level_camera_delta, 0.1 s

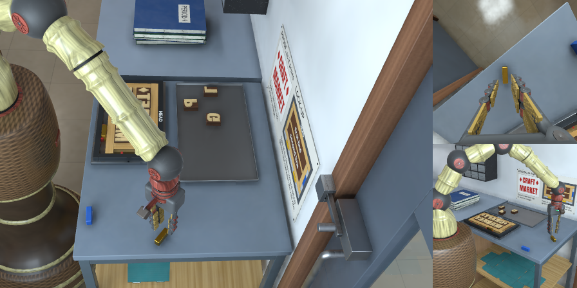R -38 1132 645, 0 100 0, -85 0 53, 31. Base. Camera 1197, 7 77 64, 100 -9 0

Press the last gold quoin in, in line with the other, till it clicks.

R500500500 B500500500
